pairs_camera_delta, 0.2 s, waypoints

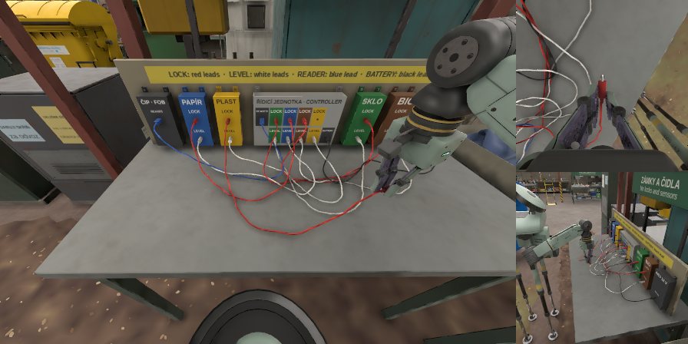R 285 33 381, 6 72 69, 37 62 -69, 12. Base. Head 0 42. Camera 408, 0 -74 -67

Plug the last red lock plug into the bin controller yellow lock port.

position x=-7 y=-33 z=+4 rotation rx=+0.0 ry=-6.3 rz=-6.3 grip=-12 | base forward=+0 left=+0 turn_left=+0.0
